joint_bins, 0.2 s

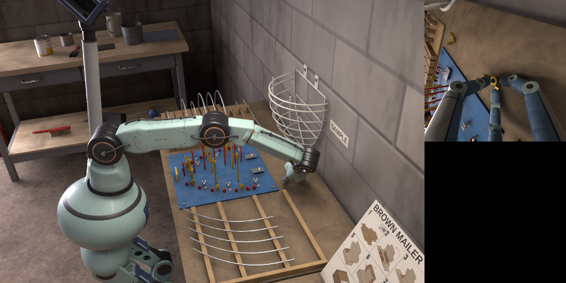R joints 13 71 41 44 76 61, 648 8 822, 1 67 -74, -2 -74 -67, 19, tips 0 -18 147, 15 9 147, -15 9 146. Torso joints 268. Base. Camera 126 -1310 1871, 14 84 -53, 98 -20 -7

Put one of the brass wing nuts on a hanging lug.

128 128 128 128 128 128 32 128 128 128 126 126 128 130 126 128 128 128 128 128
